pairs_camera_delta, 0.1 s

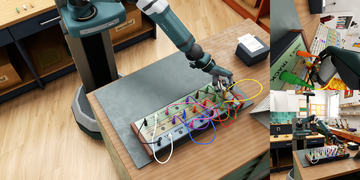R 403 13 1248, 21 97 12, 97 -22 7, 1, tips 16 35 108, 19 56 108, 7 45 63. Base. Camera 1147, -7 -58 -81

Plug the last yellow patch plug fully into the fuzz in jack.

position x=+1 y=+1 z=+3 rotation rx=+0.0 ry=+0.0 rz=+0.2 grip=-1 thumb thumb_x=+5 thumb_y=+25 thumb_z=-18 index index_x=+5 index_y=-22 index_z=-17 middle middle_x=+0 middle_y=+0 middle_z=+0 | base forward=+0 left=+0 turn_left=+0.0
